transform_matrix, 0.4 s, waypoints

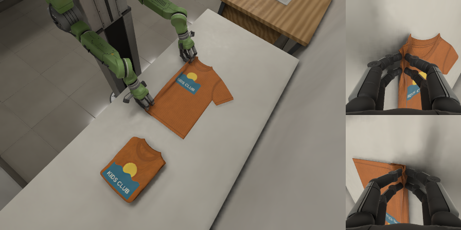R 325 -202 823, 47 0 -88, -88 -1 -47, 1, tips 18 -7 146, 18 11 145, -18 10 146, -18 -8 146. L 324 204 823, 46 0 -89, 89 0 46, 2, tips 18 9 147, 18 -10 146, -18 -9 146, -18 9 147. Base. Camera 600 -449 1622, -16 34 -93, 80 60 8
right matrix: 0.005 -0.880 0.474 0.325 -1.000 -0.006 -0.001 -0.202 0.004 -0.474 -0.880 0.823; gripper: 0.001; thumb: 0.018 -0.007 0.146; index: 0.018 0.011 0.145; middle: -0.018 0.010 0.146; ring: -0.018 -0.008 0.146
left matrix: 0.002 0.886 0.464 0.324 1.000 -0.001 -0.003 0.204 -0.003 0.464 -0.886 0.823; gripper: 0.002; thumb: 0.018 0.009 0.147; index: 0.018 -0.010 0.146; middle: -0.018 -0.009 0.146; ring: -0.018 0.009 0.147
base: 0.000 0.000 0.000

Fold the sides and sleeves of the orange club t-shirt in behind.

right matrix: 0.006 -0.880 0.475 0.322 -1.000 -0.008 -0.002 -0.201 0.005 -0.475 -0.880 0.827; gripper: 0.031; thumb: 0.018 -0.023 0.146; index: 0.018 0.023 0.146; middle: -0.018 0.023 0.147; ring: -0.018 -0.023 0.147
left matrix: 0.002 0.886 0.464 0.321 1.000 -0.001 -0.003 0.204 -0.002 0.464 -0.886 0.828; gripper: 0.031; thumb: 0.018 0.023 0.147; index: 0.018 -0.023 0.147; middle: -0.018 -0.024 0.147; ring: -0.018 0.023 0.147
